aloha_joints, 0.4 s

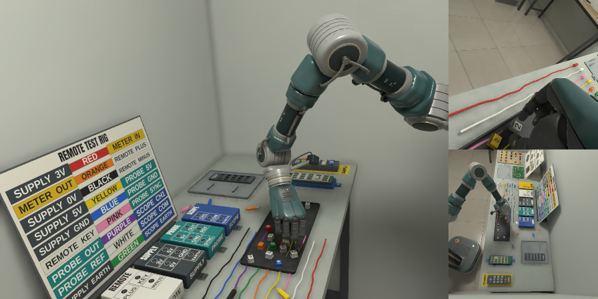R joints 126 18 131 114 81 67 15, 358 -382 46, 0 -1 -100, 65 76 -1, 11, tips 15 29 124, 15 65 126, 7 44 74, -10 40 66, -21 39 60. Torso joints 631. Base. Camera 1039 26 561, -70 -64 -32, -64 76 -10
[2.199, 0.319, 2.291, 1.982, 1.409, 1.172, 0.263, 0.11, 0.015, 0.029, 0.124, 0.015, 0.065, 0.126, 0.007, 0.044, 0.074, -0.010, 0.040, 0.066, -0.021, 0.039, 0.060, 0.631, 0.000, 0.000, 0.000]

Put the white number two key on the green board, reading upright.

[2.153, 0.324, 2.338, 1.939, 1.439, 1.149, 0.269, 0.11, 0.016, 0.029, 0.124, 0.015, 0.065, 0.126, 0.007, 0.044, 0.074, -0.010, 0.040, 0.066, -0.021, 0.039, 0.060, 0.631, 0.000, 0.000, 0.000]
